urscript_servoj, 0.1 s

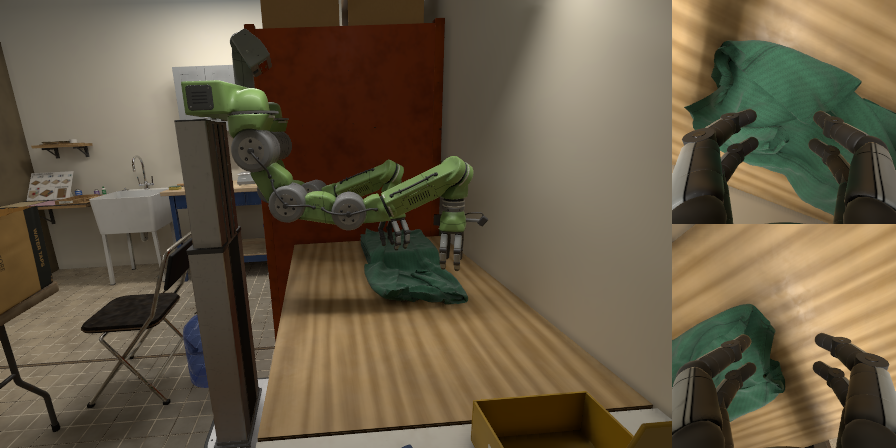R joints 6 28 39 47 116 152 -133, 622 -256 163, 0 -1 -100, -45 -89 0, 71, tips 19 -44 147, 18 43 147, -18 43 146, -18 -43 147. L joints -24 -5 77 39 56 -137 8, 508 -8 143, 3 -9 -100, -36 93 -9, 63, tips 18 40 147, 18 -39 147, -18 -39 147, -18 39 146. Torso joints 716. Base. Camera 245 -1193 533, 5 97 -25, 100 -6 -5
servoj([0.1032, 0.4919, 0.6870, 0.8204, 2.0303, 2.6483, -2.3141]) # right
rq_move(111) # right
set_thumb([0.019, -0.044, 0.147]) # right
set_index([0.018, 0.043, 0.147]) # right
set_middle([-0.018, 0.043, 0.146]) # right
set_ring([-0.018, -0.043, 0.147]) # right
servoj([-0.4121, -0.0790, 1.3468, 0.6720, 0.9775, -2.3924, 0.1433]) # left
rq_move(128) # left
set_thumb([0.018, 0.040, 0.147]) # left
set_index([0.018, -0.039, 0.147]) # left
set_middle([-0.018, -0.039, 0.147]) # left
set_ring([-0.018, 0.039, 0.146]) # left
set_torso([0.716])
set_base([0.000, 0.000, 0.0000])

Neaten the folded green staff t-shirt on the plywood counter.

servoj([0.0945, 0.5050, 0.6629, 0.8237, 2.0450, 2.6315, -2.2996]) # right
rq_move(121) # right
set_thumb([0.019, -0.042, 0.147]) # right
set_index([0.018, 0.039, 0.147]) # right
set_middle([-0.018, 0.039, 0.146]) # right
set_ring([-0.018, -0.039, 0.147]) # right
servoj([-0.4111, -0.0960, 1.3500, 0.6616, 0.9230, -2.3518, 0.2610]) # left
rq_move(144) # left
set_thumb([0.018, 0.038, 0.147]) # left
set_index([0.018, -0.037, 0.147]) # left
set_middle([-0.018, -0.037, 0.147]) # left
set_ring([-0.018, 0.037, 0.146]) # left
set_base([0.000, 0.000, -0.0004])
